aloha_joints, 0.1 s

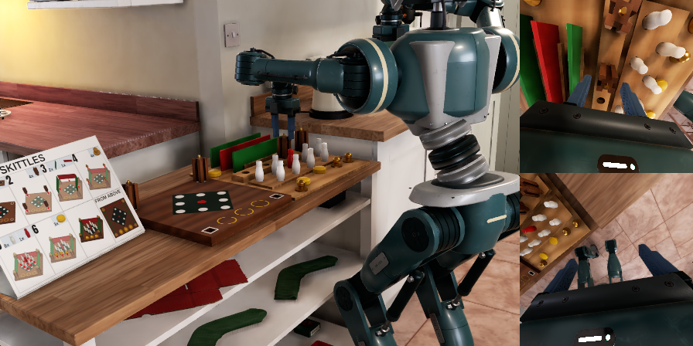R joints 120 41 -93 108 -63 99 -111, 389 -150 1048, 0 0 -100, 0 -100 0, 110. L joints 93 31 -101 80 -86 81 -21, 536 162 837, 0 0 -100, -94 -34 0, 53. Torso joints 307. Base. Camera -1104 1080 1295, 85 -43 -30, -46 -89 -4
[1.619, 0.540, -1.764, 1.400, -1.499, 1.415, -0.372, 0.49, 2.087, 0.720, -1.619, 1.891, -1.108, 1.722, -1.943, 1.00, 0.307, 0.000, 0.000, 0.000]

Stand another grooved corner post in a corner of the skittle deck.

[1.578, 0.533, -1.778, 1.388, -1.526, 1.374, -0.373, 0.49, 2.087, 0.720, -1.619, 1.891, -1.108, 1.722, -1.943, 1.00, 0.307, 0.000, 0.000, 0.000]
